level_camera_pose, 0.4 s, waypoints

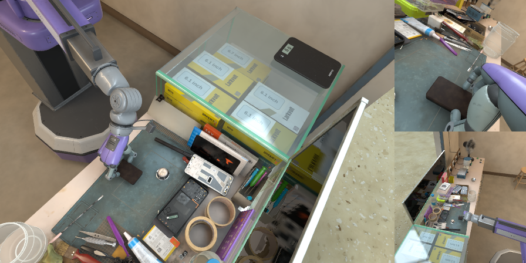R -139 724 267, 17 98 -12, -52 -2 -85, 20, tips 17 19 106, 17 76 105, 7 32 73, -8 29 67, -16 31 59. Camera 1498, 11 86 50, 99 -13 0
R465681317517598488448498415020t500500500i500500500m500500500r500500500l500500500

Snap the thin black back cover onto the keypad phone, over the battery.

R465683317517598488447498415004t500505499i501495499m500500501r500500498l501500501
